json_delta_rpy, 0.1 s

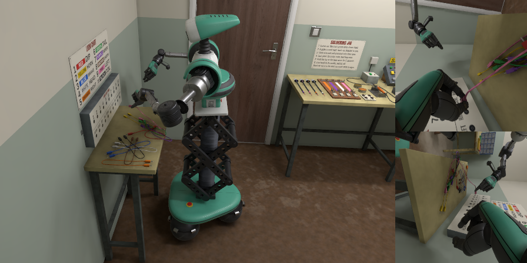R 431 -317 980, 71 25 -66, -34 94 -1, 10, tips 15 29 124, 15 65 126, 6 44 74, -10 40 66, -22 39 60. L 434 57 964, 71 -14 -69, 17 99 -3, 0, tips 16 -38 123, 16 -58 126, 7 -45 63, -10 -43 56, -22 -42 51. Base. Camera 35 1625 1768, 1 -85 -52, -100 -3 4

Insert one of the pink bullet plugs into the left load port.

{"left": {"position": {"x": 17.2, "y": 3.2, "z": -10.9}, "rotation": {"roll": 0.6, "pitch": 0.1, "yaw": 2.6}}}
